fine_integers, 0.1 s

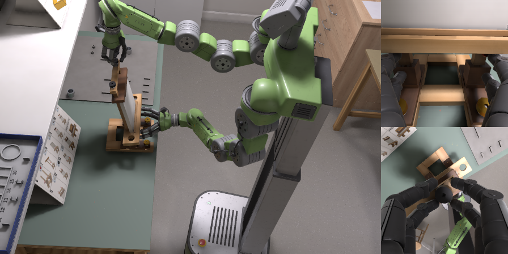R 672 -121 415, -2 0 -100, -38 -92 1, 17, tips 18 -17 147, 18 17 147, -18 17 146, -18 -17 146. L 551 -79 98, 96 18 -21, 19 -98 0, 125, tips 19 71 146, 18 -70 146, -18 -70 147, -18 70 147. Base. Camera 234 1166 1579, 4 -65 -76, -98 -18 10
67152,-12148,41512,30724,-6100,-349,1744,1843,-1651,14667,1842,1694,14676,-1842,1662,14633,-1842,-1657,14641,55086,-7859,9812,-23421,-2237,-18992,12469,1871,7057,14612,1842,-7012,14649,-1842,-7029,14688,-1842,7040,14674,0,0,0

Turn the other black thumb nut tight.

67149,-12111,41527,31326,1517,-352,773,1843,-1151,14667,1842,1194,14676,-1842,1262,14633,-1842,-1158,14641,55103,-7872,9811,-23431,-2239,-18995,12465,1870,6973,14606,1842,-6954,14662,-1842,-7061,14678,-1842,7119,14687,0,-8,2
